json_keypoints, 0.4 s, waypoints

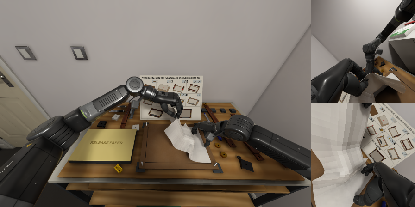R 473 -238 56, 1 1 -100, 93 36 1, 70, tips 15 5 125, 24 89 126, 6 90 125, -10 40 66, -22 39 60. L 478 -100 218, -7 -49 -87, 13 86 -49, 0, tips 15 -35 123, 22 -46 123, 6 -44 123, -10 -43 56, -22 -41 51. Base. Head 0 30. Camera 136 -2 531, 81 0 -59, 0 -100 0
{"right": {"points": [472.1, -238.6, 176.2, 431.7, -253.9, 55.6, 515.2, -221.3, 56.8], "thumb": [14.7, 4.5, 124.5], "index": [23.7, 88.8, 125.6], "middle": [6.0, 89.6, 125.4], "ring": [-9.9, 40.1, 65.9], "little": [-21.6, 39.5, 59.5]}, "left": {"points": [486.5, -41.6, 322.2, 479.6, -91.6, 212.9, 477.0, -108.9, 222.7], "thumb": [15.3, -34.9, 122.9], "index": [22.3, -45.6, 123.0], "middle": [5.8, -43.5, 122.8], "ring": [-10.3, -42.8, 56.2], "little": [-21.8, -41.4, 50.7]}, "base": [0.0, 0.0, 0.000], "head": [-0.002, 0.523]}

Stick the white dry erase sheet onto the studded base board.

{"right": {"points": [472.1, -238.5, 176.2, 431.8, -253.8, 55.6, 515.1, -221.2, 56.9], "thumb": [14.8, 4.6, 124.6], "index": [23.7, 89.0, 125.6], "middle": [6.0, 89.8, 125.4], "ring": [-9.7, 40.1, 66.2], "little": [-21.1, 39.7, 59.7]}, "left": {"points": [486.9, -35.3, 321.9, 479.8, -85.3, 212.6, 477.3, -102.5, 222.4], "thumb": [15.7, -65.7, 108.3], "index": [17.5, -29.7, 113.1], "middle": [2.9, -25.9, 109.0], "ring": [-10.4, -43.0, 56.1], "little": [-21.4, -41.3, 50.7]}, "head": [-0.003, 0.522]}
